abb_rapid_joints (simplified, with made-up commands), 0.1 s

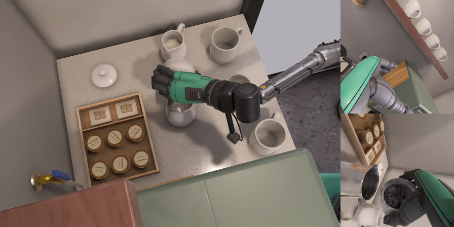R joints 3 68 7 96 11 -73 9, 442 -677 163, -21 -76 -62, 95 -32 7, 79, tips 16 1 125, 21 93 125, 4 96 125, -13 91 121, -27 89 109. L joints 45 22 4 122 -112 75 -96, 468 115 489, 11 -99 -2, -99 -11 1, 96, tips 15 12 123, 21 -106 124, 4 -106 125, -13 -107 122, -28 -104 102. Torso joints 337. Camera 598 -382 889, -12 -29 -95, -86 51 -5
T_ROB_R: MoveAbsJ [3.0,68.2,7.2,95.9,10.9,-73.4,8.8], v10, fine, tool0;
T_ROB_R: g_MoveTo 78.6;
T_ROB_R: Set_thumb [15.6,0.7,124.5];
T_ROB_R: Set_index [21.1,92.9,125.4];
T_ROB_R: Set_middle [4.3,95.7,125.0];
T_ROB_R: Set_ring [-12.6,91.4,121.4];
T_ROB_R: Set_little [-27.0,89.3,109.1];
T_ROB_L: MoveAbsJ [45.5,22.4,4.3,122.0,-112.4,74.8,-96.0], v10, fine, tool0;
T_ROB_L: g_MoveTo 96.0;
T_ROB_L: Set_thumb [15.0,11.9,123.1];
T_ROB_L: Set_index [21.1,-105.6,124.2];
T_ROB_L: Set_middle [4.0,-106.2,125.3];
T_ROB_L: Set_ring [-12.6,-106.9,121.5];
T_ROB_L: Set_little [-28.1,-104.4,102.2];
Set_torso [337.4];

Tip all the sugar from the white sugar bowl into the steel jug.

T_ROB_R: MoveAbsJ [3.3,69.0,4.2,96.6,7.3,-73.2,8.5], v150, fine, tool0;
T_ROB_R: g_MoveTo 63.5;
T_ROB_R: Set_thumb [15.8,37.8,121.3];
T_ROB_R: Set_index [20.3,72.3,125.4];
T_ROB_R: Set_middle [5.3,83.9,124.3];
T_ROB_R: Set_ring [-12.0,85.7,121.4];
T_ROB_R: Set_little [-27.2,91.7,108.8];
T_ROB_L: MoveAbsJ [45.4,22.4,4.4,122.0,-112.4,74.8,-96.0], v10, fine, tool0;
